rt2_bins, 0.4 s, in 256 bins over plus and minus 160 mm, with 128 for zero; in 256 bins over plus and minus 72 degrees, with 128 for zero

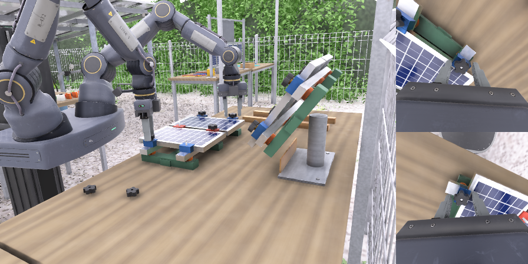R 356 -20 90, 1 0 -100, -21 98 0, 43. L 584 287 90, 1 0 -100, 95 32 1, 43. Base. Camera 753 -857 362, -26 92 -29, 97 25 -5

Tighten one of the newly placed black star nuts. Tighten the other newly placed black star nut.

0 127 128 128 128 128 213 156 128 128 128 127 129 213 155 128 128 128
